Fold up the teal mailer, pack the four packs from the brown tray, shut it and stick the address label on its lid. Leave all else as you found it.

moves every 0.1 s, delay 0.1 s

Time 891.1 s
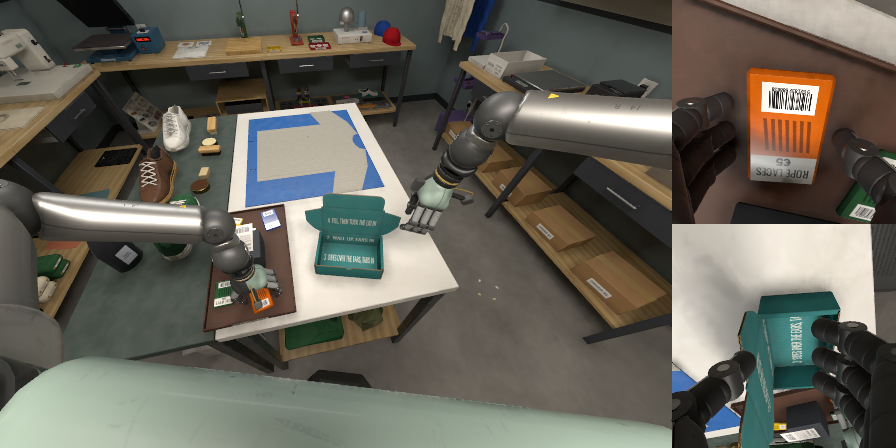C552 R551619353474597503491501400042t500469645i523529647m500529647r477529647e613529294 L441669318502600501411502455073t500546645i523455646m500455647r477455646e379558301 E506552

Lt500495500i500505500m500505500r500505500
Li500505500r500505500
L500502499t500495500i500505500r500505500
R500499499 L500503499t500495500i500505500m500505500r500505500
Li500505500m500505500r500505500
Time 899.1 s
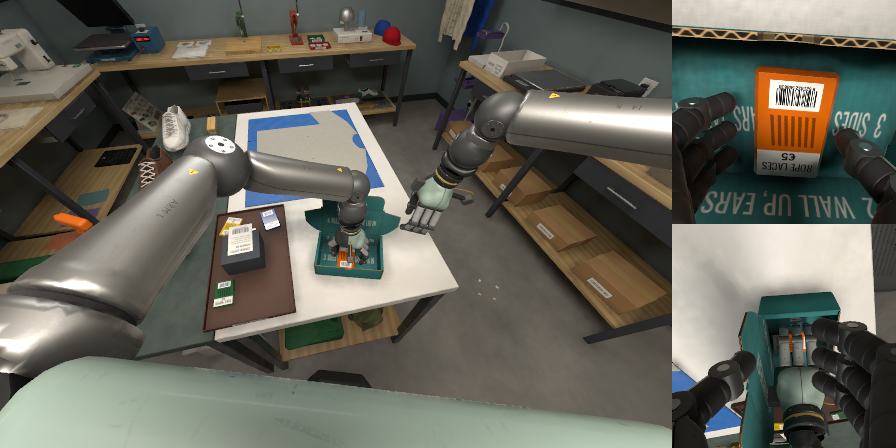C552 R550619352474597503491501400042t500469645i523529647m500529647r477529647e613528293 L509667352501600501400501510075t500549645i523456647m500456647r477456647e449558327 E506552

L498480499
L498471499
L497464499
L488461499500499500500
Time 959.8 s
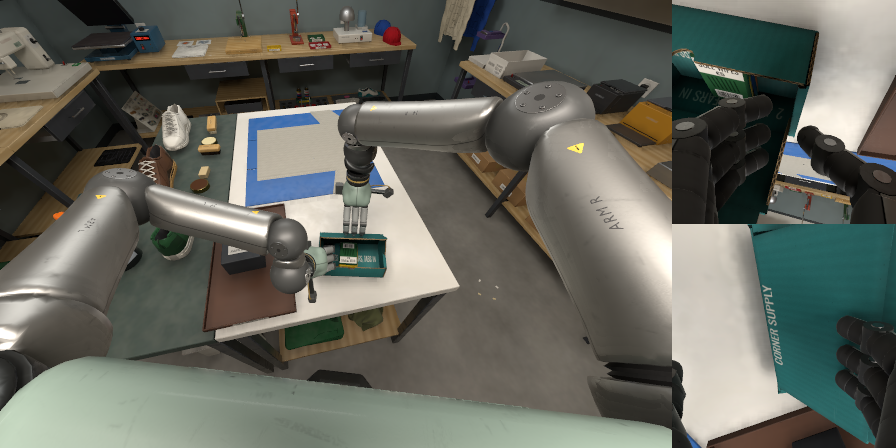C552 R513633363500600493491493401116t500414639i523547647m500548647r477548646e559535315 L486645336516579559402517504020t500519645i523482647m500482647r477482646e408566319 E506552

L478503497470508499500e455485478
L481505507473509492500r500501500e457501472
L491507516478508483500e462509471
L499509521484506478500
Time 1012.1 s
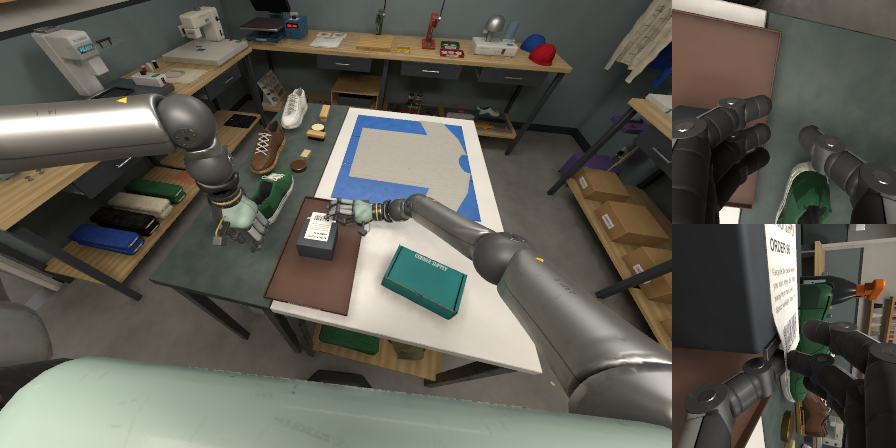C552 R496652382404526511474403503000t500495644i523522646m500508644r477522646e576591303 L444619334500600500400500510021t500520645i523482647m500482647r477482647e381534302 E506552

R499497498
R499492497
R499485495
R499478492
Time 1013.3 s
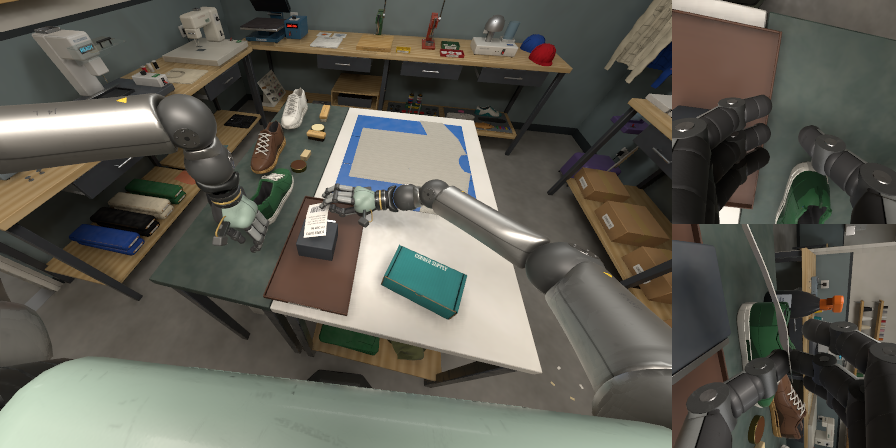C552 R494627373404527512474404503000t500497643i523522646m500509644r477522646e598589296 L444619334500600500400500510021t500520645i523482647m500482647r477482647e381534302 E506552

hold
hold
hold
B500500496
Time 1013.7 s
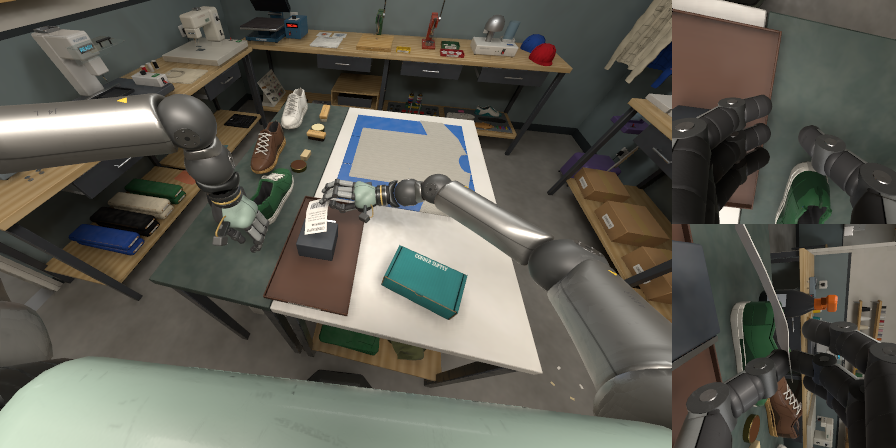C552 R494624373404526511474404503000t500497643i523522646m500509644r477522646e598588296 L444619334500600500400500510021t500520645i523482647m500482647r477482647e381534302 E506552

B500500485
B500500469
B500500454
B500500441
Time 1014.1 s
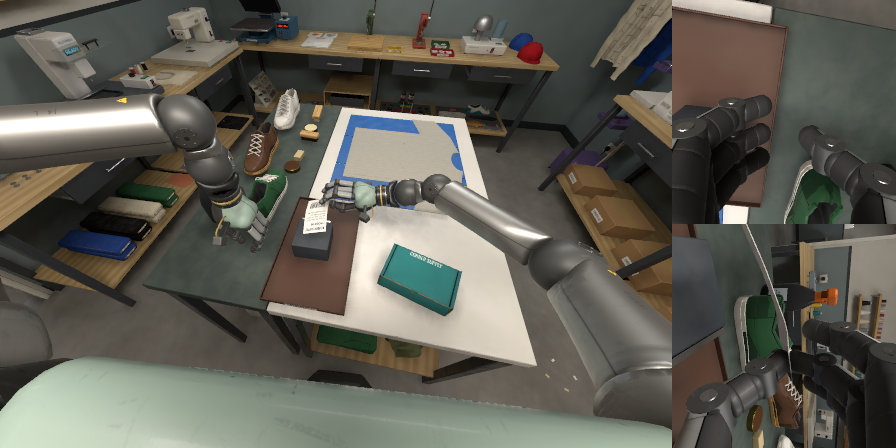C552 R494624373404526511474404503000t500497643i523522646m500509644r477522646e600588295 L444619334500600500400500510021t500520645i523482647m500482647r477482647e383534304 E506552

B500500434
B500500431
B500500430
B500500436
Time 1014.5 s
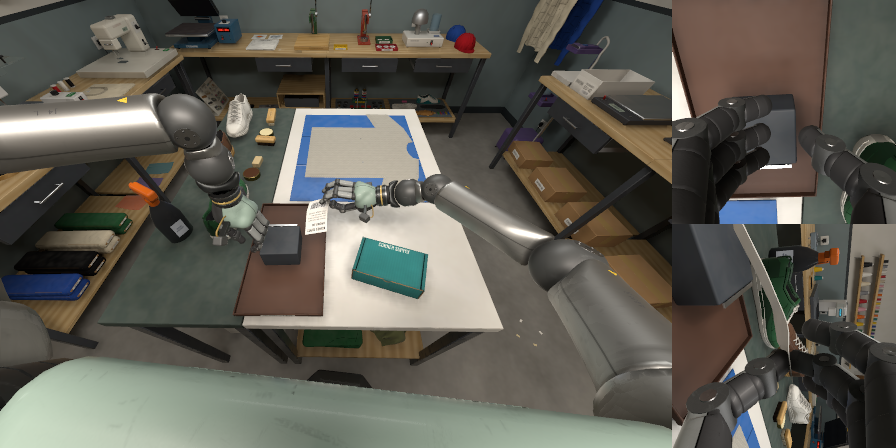C552 R494624373404526511474404503000t500497643i523522646m500509644r477522646e598588296 L444619334500600500400500510021t500520645i523482647m500482647r477482647e381534302 E506552

B500500447
B500500459
B500500474
hold
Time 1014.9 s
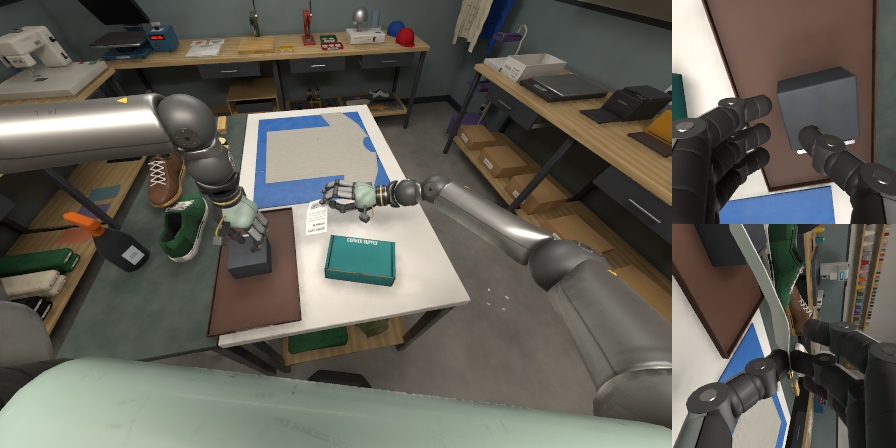C552 R493624373404526511474403503000t500497643i523522646m500509644r477522646e598588296 L443619334500600500400500510021t500520645i523482647m500482647r477482647e380534302 E506552

hold
R500499498500501500500 B500500500
R504500493501506501500
R509501488502512502500
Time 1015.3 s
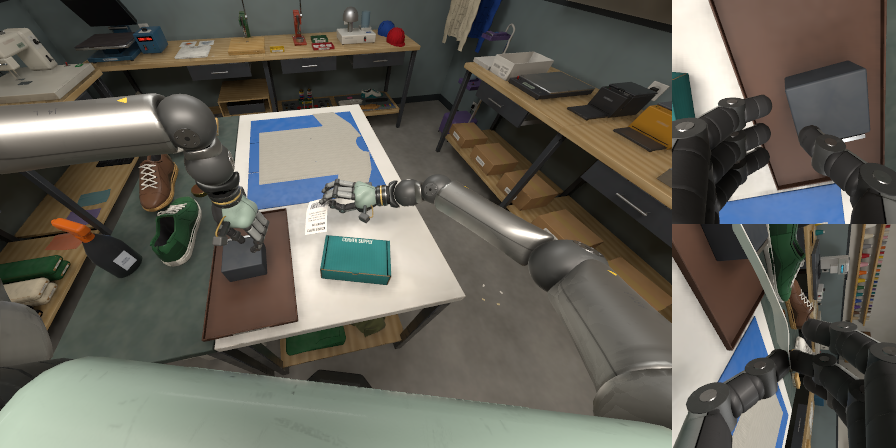C552 R494624373404526512474403503000t500497643i523522646m500509644r477522646e599588296 L444619334500600500400500510021t500520645i523482647m500482647r477482647e381534302 E506552

R513501482503516502500
R515500479503520503500
R516501477503524504500
R516502475504527504500 L502499500
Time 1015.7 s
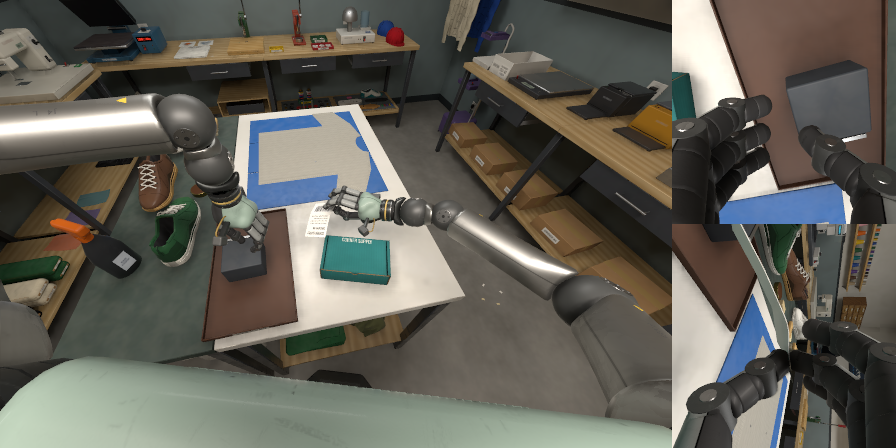C552 R498625367409523534478403505000t500497643i523522646m500509644r477522646e609597281 L443619334500600500400500510021t500520645i523482647m500482647r477482647e380534302 E506552

R517503473505528504500 L509498504e512493509
R518502474505529504500 L518496509500500501500e521485515
R518503473504529504500e494528453 L527495515e531478519
R518503474505529504500e482530456 L533494517501500501500e537474520
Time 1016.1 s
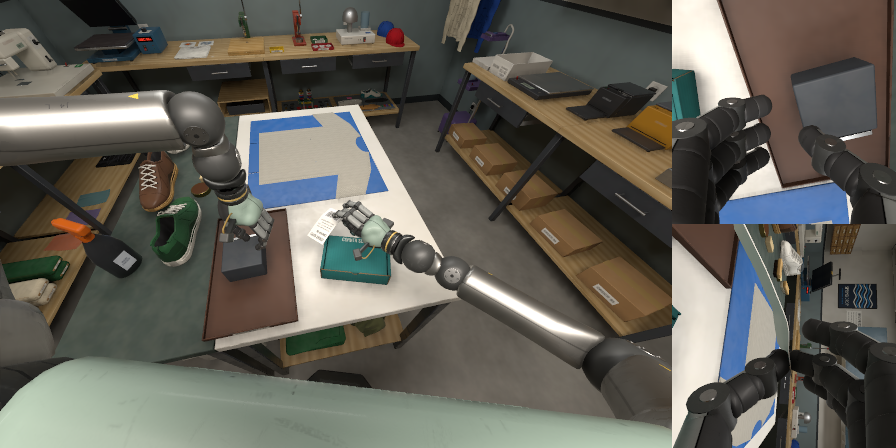C552 R506626358429515569486401507000t500497643i523522646m500509644r477522646e615608258 L448618336499600500400499510021t500520645i523482647m500482647r477482647e385531305 E506552

R517503474505529504500 L538492520501500501500e545469520
R516504474505530504500 L541492522501500501500e550472519
R516504474505530503500 L542492524501501501500e550483518
R515506475504529503500 L543492523501501501500e551488516
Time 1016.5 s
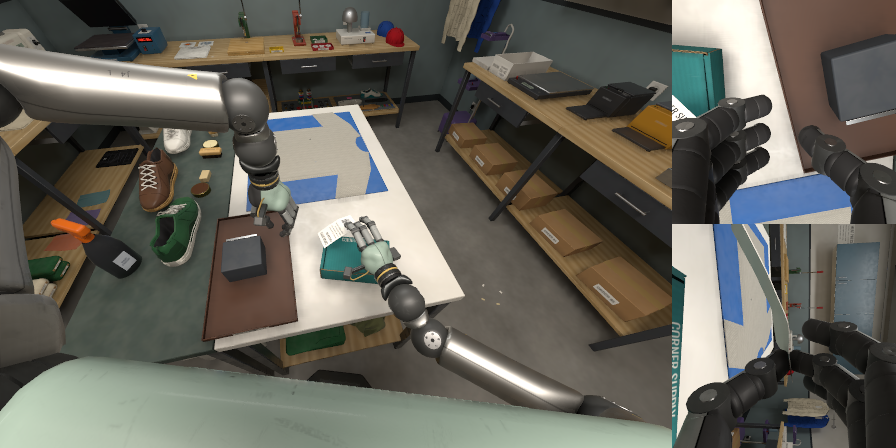C552 R514627347463506593495400505000t500497643i523522646m500509644r477522646e604622239 L463615345498600501401497510021t500520645i523482647m500482647r477482647e403519314 E506552

R511513479500526502500 L544492523501500501500e553487512
R506522483495522501500 L545493521502500501500e553492510
R502527491489513500500 L544497514e547501509
R500529497483504500500 L543501506e543506508
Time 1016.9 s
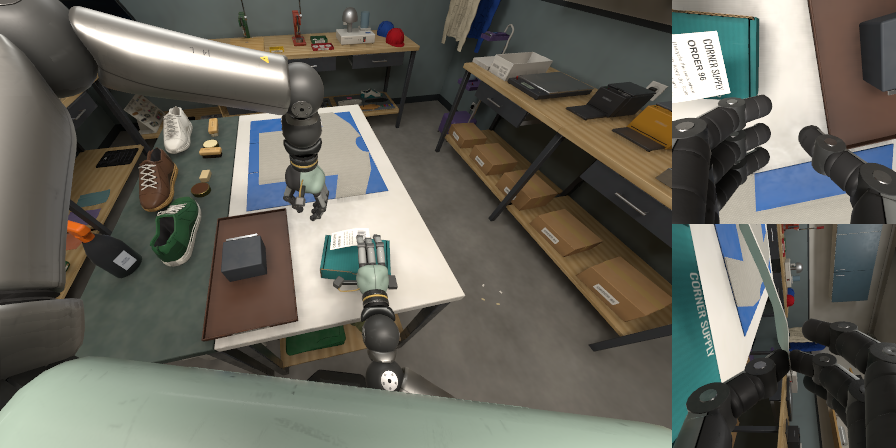C552 R521633338500507600500400507000t500497643i523522646m500509644r477522646e582632225 L482612356495600502401495511021t500520645i523482647m500482647r477482647e426514320 E506552

R502524500481501501500 L538504501e536508506
R504516500483500501500 L532506497e529508504
R503510499487500500500 L524504496e523505502
R502507499491500500500 L517502496
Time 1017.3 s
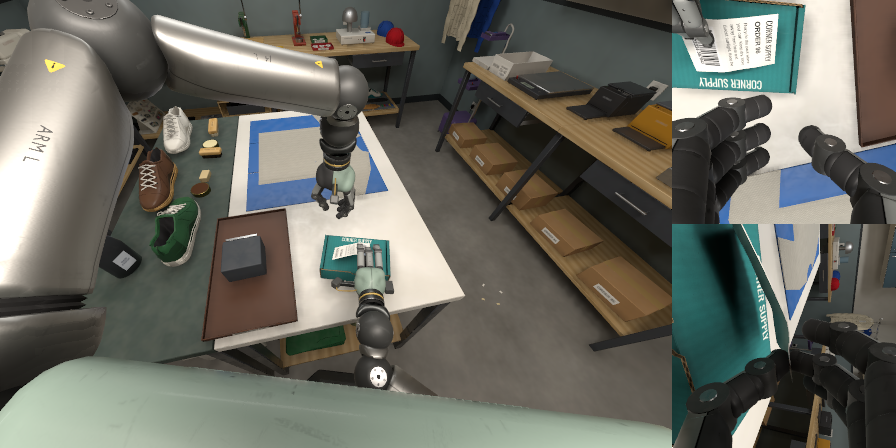C552 R522644338504532595501405532000t500497643i523522646m500509644r477522646e576633224 L499614357495600502401495511021t500520645i523482647m500482647r477482647e441516322 E506552

R501503499495500500500 L508501497
R500500499
hold
hold
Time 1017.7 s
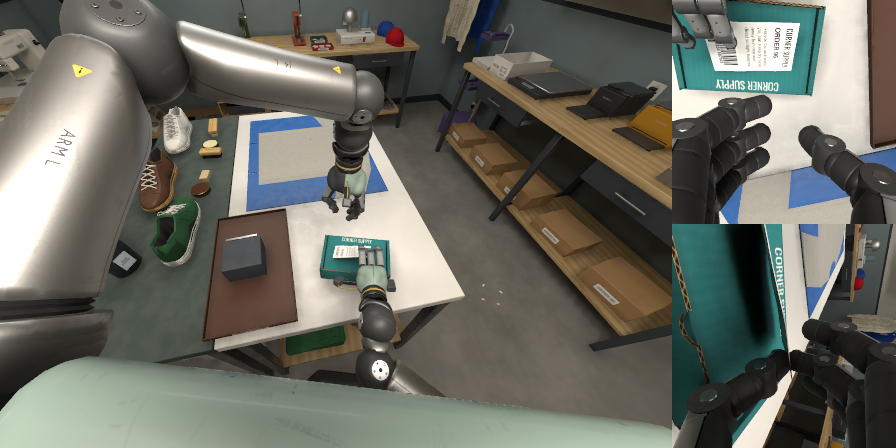C552 R523647338504540591501409540000t500497643i523522646m500509644r477522646e576634225 L504615357495600502401495511021t500520645i523482647m500482647r477482647e446517322 E506552

hold
R499499499
R498499500 L499499499
R498500500
hold
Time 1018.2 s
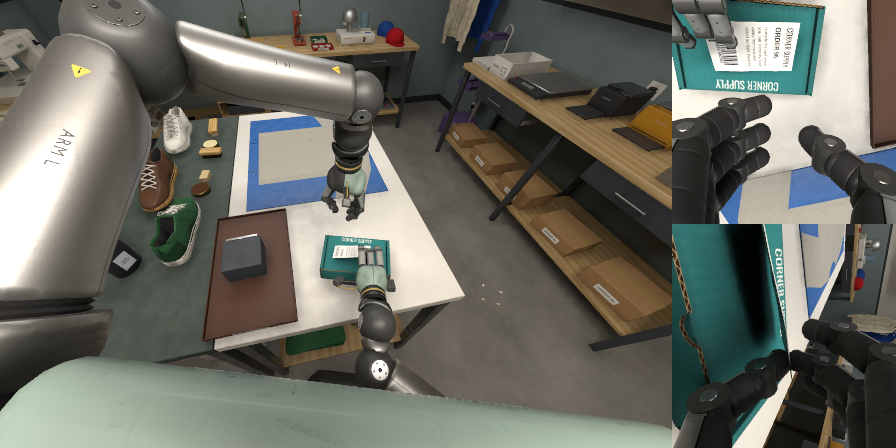C552 R523647338504540591501408540000t500497643i523522646m500509644r477522646e575634225 L504615357496600502401495511021t500520645i523482647m500482647r477482647e445517322 E506552

hold
hold
L497508495
L493518492
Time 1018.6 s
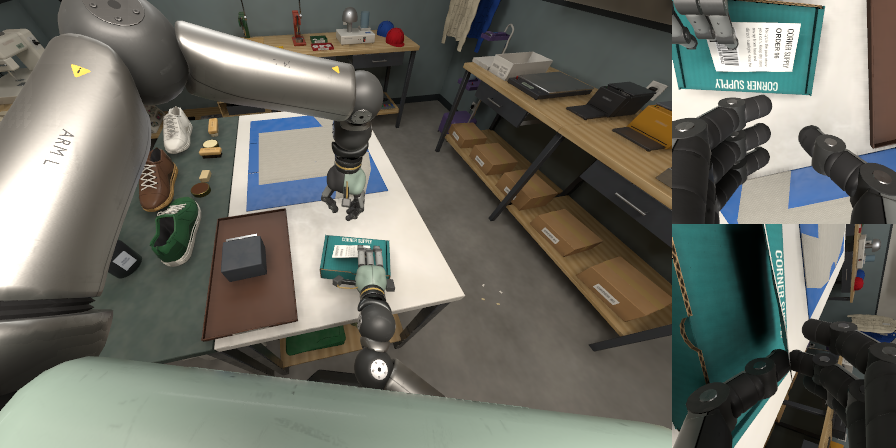C552 R523647338504540591501408540000t500497643i523522646m500509644r477522646e575634225 L503615357496600502401495511021t500520645i523482647m500482647r477482647e445517322 E506552

L491526490
L489531488
L488537486
L489540485
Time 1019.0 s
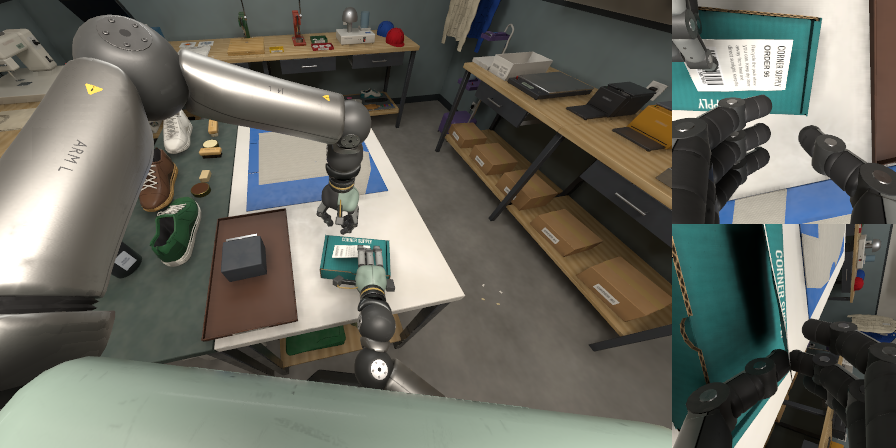C552 R523647338504540591501408540000t500497643i523522646m500509644r477522646e575634225 L500625353495600502401495511021t500520645i523482647m500482647r477482647e442523324 E506552

L495539488e502521505
L501538492
L506532497
L506527498
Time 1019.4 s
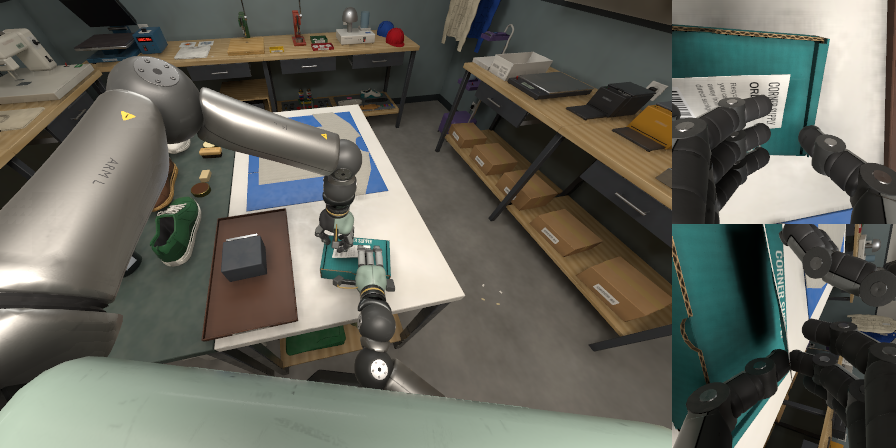C552 R523647338504540591501408540000t500497643i523522646m500509644r477522646e575634225 L498645348495600502401495510021t500520645i523482647m500482647r477482647e442532327 E506552

L504520499
L502514498
L502507498
hold
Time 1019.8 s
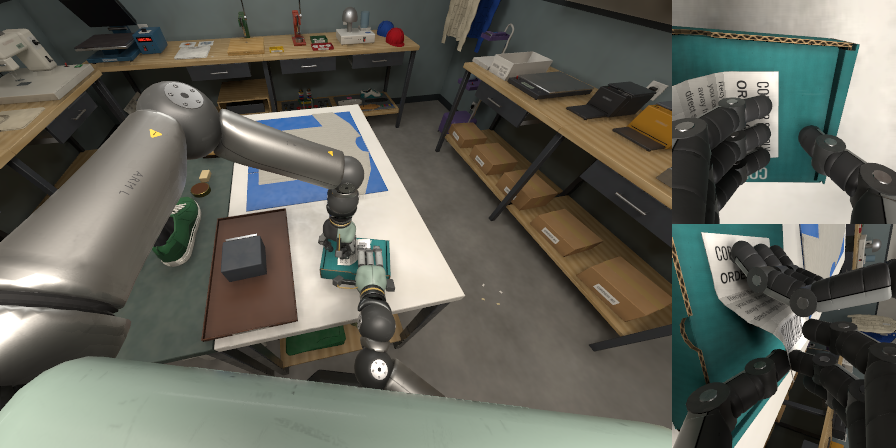C552 R523647338504540591501409540000t500497643i523522646m500509644r477522646e575634225 L500653348496600502401495510020t500520645i523483647m500483647r477483646e445539328 E506552

Li500499500
Lr500498501
L499501499
L499502499r500497501
